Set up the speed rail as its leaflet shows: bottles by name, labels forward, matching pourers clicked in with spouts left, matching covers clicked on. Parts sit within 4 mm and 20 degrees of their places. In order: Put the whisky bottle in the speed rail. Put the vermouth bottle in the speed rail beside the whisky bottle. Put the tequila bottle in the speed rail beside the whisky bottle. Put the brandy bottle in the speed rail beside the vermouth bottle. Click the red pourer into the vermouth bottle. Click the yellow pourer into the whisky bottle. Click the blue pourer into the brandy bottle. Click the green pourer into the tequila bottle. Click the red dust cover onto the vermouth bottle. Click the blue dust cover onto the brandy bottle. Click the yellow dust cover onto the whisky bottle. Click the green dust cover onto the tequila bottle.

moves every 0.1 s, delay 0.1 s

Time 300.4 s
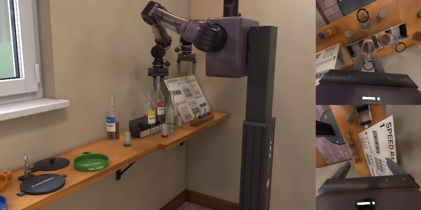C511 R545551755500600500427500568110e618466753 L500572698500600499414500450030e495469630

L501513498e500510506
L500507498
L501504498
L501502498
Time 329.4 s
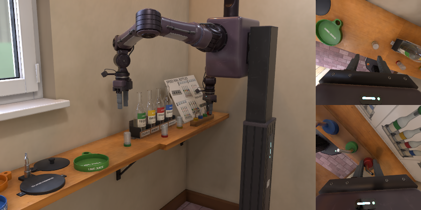C511 R584617757500600500468500595027e641498754 L459576609500600500531500595054e492484547

hold
hold
R501488500
R500475500500499500500
R496465497500495500500
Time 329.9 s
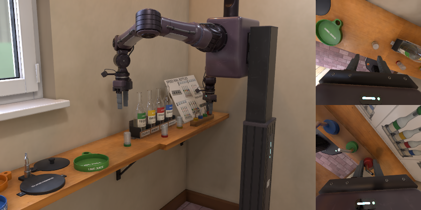C511 R584613757500600500468500595027e645498752 L459576609500600500531500595054e492484547

R491461491500489500500
R481461484500481500500
R471462478500475499500e481497509 Le499499501
R463467473500472499500e467494514
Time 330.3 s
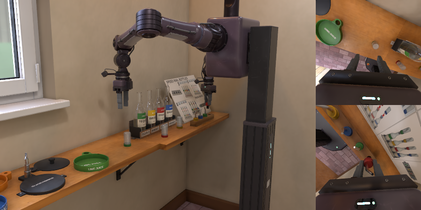C511 R578596752500600501448499585027e644497753 L459576609500600500531500595054e492484547

R460472470499471500500e457490514
R458473469500471500500e451487513
R458474468500471500500e447486510
R458474468500471500500e446478506
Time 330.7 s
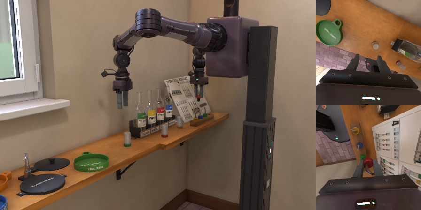C511 R560584739500600501416500554027e624492758 L459576609500600500531500595054e492484547

R458475468499471500500e444470500
R459475469499472500500e444464492
R459475469500472500500e446468487
R459475469500471501500e451476484
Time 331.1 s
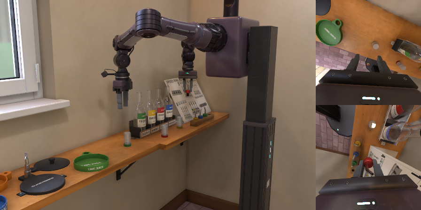C511 R541573725501600500401501513027e600477755 L459576608500600500531500595054e492484547

R458475469500471501500e453475479
R458476470500472500500e454472473
R457478469500472500500e456477470
R456480470500471501500e459485469
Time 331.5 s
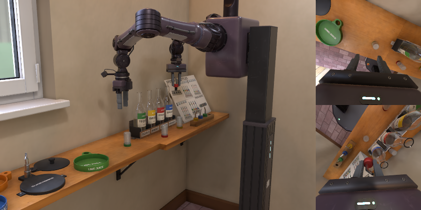C511 R522562712501600501405501469027e580466744 L459576608500600500531500595054e492484546

R457482471499473501500e462489468
R464486475499481500500
R472492481500490500500
R484500489500496501500
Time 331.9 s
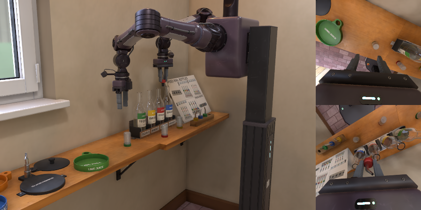C511 R504556699501600500421501439027e566463731 L459576608500600500531500595054e492484546

R494505496
R499505500
hold
hold
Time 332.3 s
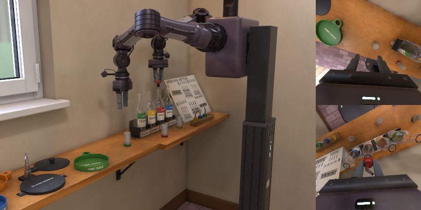C511 R500557697500600500422500437027e564464730 L459576608500600500531500595054e492484547

R502499500
hold
hold
R503499501
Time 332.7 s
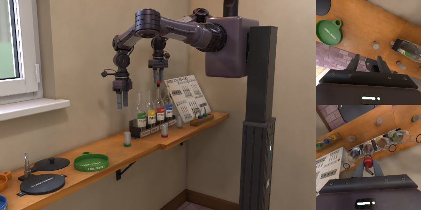C511 R500557697500600500422500438027e564464730 L459576608500600500531500595054e492484546

hold
R503499501
hold
hold
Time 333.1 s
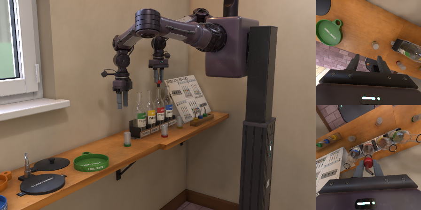C511 R501557698500600500422500438027e564464730 L459576608500600500531500595054e492484546

hold
R501503500
R502507500
R502510501
R502511501
